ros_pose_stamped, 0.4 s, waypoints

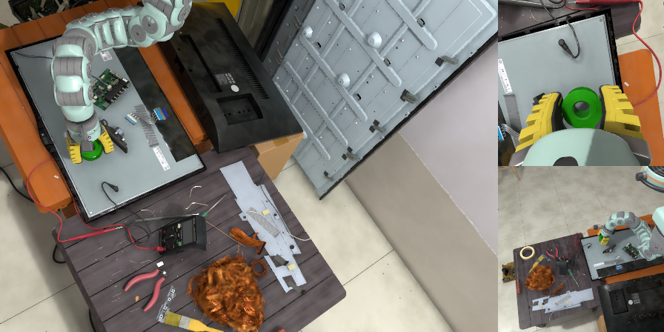R 396 -293 74, 31 -3 -95, -10 -100 0, 50. Camera 911 -414 1120, -25 38 -89, 54 82 20
pose: {position: {x: 0.3962, y: -0.2927, z: 0.0738}, orientation: {x: 0.986, y: -0.049, z: 0.156, w: 0.008}}
gripper: {position: 0.0504}

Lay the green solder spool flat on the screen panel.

pose: {position: {x: 0.3961, y: -0.2944, z: 0.0701}, orientation: {x: 0.986, y: -0.050, z: 0.156, w: 0.008}}
gripper: {position: 0.0416}
